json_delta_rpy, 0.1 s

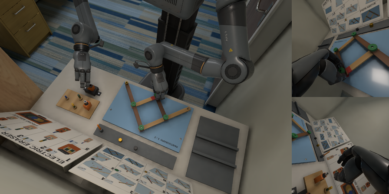R 534 -111 990, 46 11 -88, 58 72 39, 30, tips 17 23 123, 26 70 124, 6 70 124, -13 40 67. L 334 159 881, 0 0 -100, -53 -85 0, 17, tips 17 -30 124, 25 -65 125, 6 -63 125, -13 -40 66. Base. Camera 748 364 1696, -40 -26 -88, -58 81 3

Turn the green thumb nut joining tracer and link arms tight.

{"right": {"grip": 0.32}, "left": {"rotation": {"roll": 0.0, "pitch": 0.0, "yaw": -3.7}, "grip": 0.01, "thumb": {"thumb_x": -0.9, "thumb_y": 1.7, "thumb_z": 1.6}}}
